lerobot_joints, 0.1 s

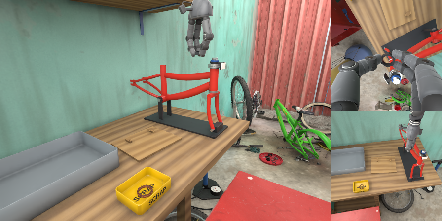R joints 126 24 -121 108 -66 26 -141, 732 -83 1153, 1 -1 -100, 65 -76 1, 23, tips 0 -22 176, 15 21 177, -15 26 178. Torso joints 745. Base. Camera 586 673 1169, 35 -88 -32, -93 -35 -4
{"j1.pos": 125.8, "j2.pos": 24.2, "j3.pos": -121.0, "j4.pos": 107.6, "j5.pos": -66.4, "j6.pos": 25.6, "j7.pos": -140.8, "grip.pos": 15, "thumb_x.pos": 0.0, "thumb_y.pos": -21.6, "thumb_z.pos": 175.8, "index_x.pos": 15.2, "index_y.pos": 21.3, "index_z.pos": 177.2, "middle_x.pos": -15.2, "middle_y.pos": 25.7, "middle_z.pos": 178.1, "t1.pos": 745.5, "forward.pos": 0.0, "left.pos": 0.0, "turn_left.pos": 0.0}

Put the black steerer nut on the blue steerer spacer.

{"j1.pos": 128.5, "j2.pos": 29.7, "j3.pos": -122.8, "j4.pos": 112.4, "j5.pos": -66.9, "j6.pos": 25.8, "j7.pos": -150.6, "grip.pos": 5, "thumb_x.pos": 0.0, "thumb_y.pos": -3.3, "thumb_z.pos": 168.5, "index_x.pos": 15.2, "index_y.pos": 9.1, "index_z.pos": 173.2, "middle_x.pos": -15.2, "middle_y.pos": 6.5, "middle_z.pos": 171.3, "t1.pos": 745.5, "forward.pos": 0.0, "left.pos": 0.1, "turn_left.pos": 0.0}
